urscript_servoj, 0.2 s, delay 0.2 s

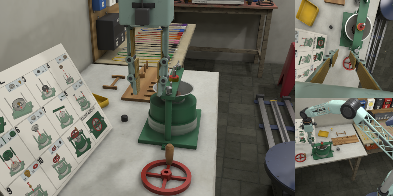R joints -46 56 65 0 59 -44, 720 708 191, -1 0 -100, -100 0 1, 50. Torso joints 144. Camera 560 1462 517, 19 -88 -43, -98 -21 -1
servoj([-0.7969, 0.9825, 1.1332, 0.0033, 1.0339, -0.7757])
rq_move(182)
set_torso([0.144])

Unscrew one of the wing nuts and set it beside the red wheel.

servoj([-0.8258, 0.9434, 1.2259, 0.0018, 0.9688, -0.7443])
